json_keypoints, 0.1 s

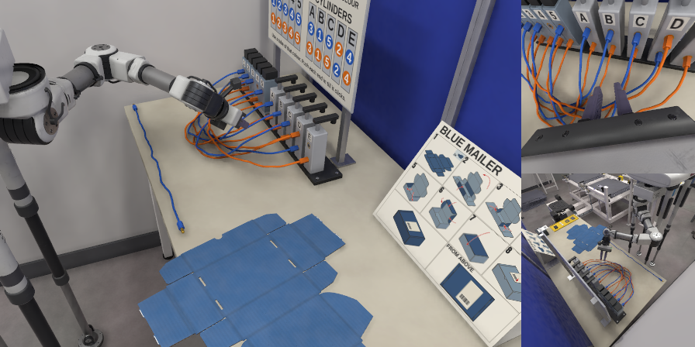R 763 99 133, 61 37 -71, 51 -86 -1, 22. Base. Camera 447 -968 847, 26 73 -63, 94 -33 0
{"arm": {"points": [690.6, 55.2, 217.7, 752.3, 117.4, 133.0, 774.0, 80.9, 132.7]}, "base": [0.0, 0.0, 0.000]}

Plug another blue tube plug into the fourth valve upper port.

{"arm": {"points": [661.9, 95.2, 210.9, 716.4, 163.6, 126.1, 741.8, 129.6, 125.6]}}
